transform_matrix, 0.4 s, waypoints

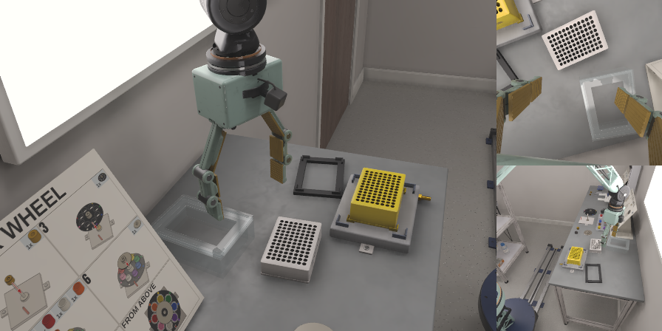R 755 535 107, -2 -1 -100, 44 90 -2, 139. Camera 470 1151 601, 35 -76 -54, -92 -38 -5
matrix: -0.897 0.441 -0.015 0.755 0.441 0.897 -0.009 0.535 0.009 -0.015 -1.000 0.107; gripper: 0.139

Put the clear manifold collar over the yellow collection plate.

matrix: -0.994 0.108 0.000 0.831 0.108 0.994 0.002 0.586 0.000 0.002 -1.000 0.088
